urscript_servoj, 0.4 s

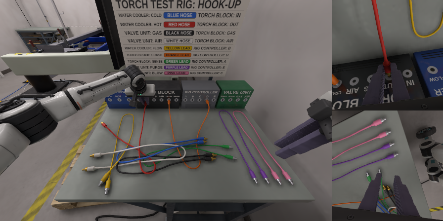R joints 125 89 -105 126 106 -95 -18, 338 -341 181, 11 17 -98, -85 53 0, 27. L joints 81 15 -82 62 57 -69 48, 708 98 80, 52 -2 -85, 4 100 0, 14. Torso joints 374. Base. Head -2 41. Camera 155 -2 492, 76 -2 -65, -3 -100 0
servoj([2.1835, 1.5481, -1.8322, 2.2011, 1.8553, -1.6524, -0.3139]) # right
rq_move(201) # right
servoj([1.4211, 0.2694, -1.4229, 1.0865, 0.9916, -1.2120, 0.8325]) # left
rq_move(226) # left
set_torso([0.374])
set_base([0.000, 0.000, 0.0000])
set_head([-0.0273, 0.7099])

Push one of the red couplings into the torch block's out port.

servoj([2.1821, 1.5456, -1.8335, 2.1983, 1.8549, -1.6508, -0.3149]) # right
servoj([1.4204, 0.2444, -1.4182, 1.0252, 0.9912, -1.1885, 0.8008]) # left
rq_move(255) # left
